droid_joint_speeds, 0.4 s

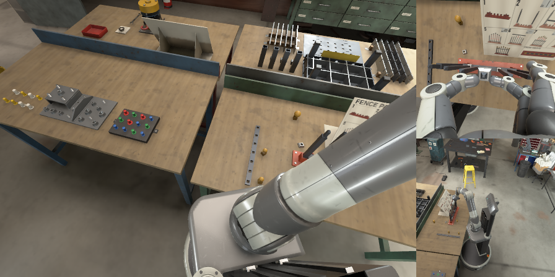R joints 76 24 -5 100 13 61 0, 255 -550 313, 37 -6 -93, -40 -91 -10, 19, tips 0 -25 158, 30 94 176, 0 18 160, -30 101 174. Torso joints 795. Base. Head -10 58. Camera 8 145 890, 52 -9 -85, -17 -98 0

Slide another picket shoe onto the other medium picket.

[0.75, -0.01, 0.44, 0.53, 1.48, -0.16, -1.63, 0.97, 0.000, 0.000, 0.000, 0.000, 0.000, 0.000, 0.000, 0.000, 0.000, 0.000, 0.000, 0.000, 0.000, 0.000, 0.000, 0.000, 0.00, 0.00]
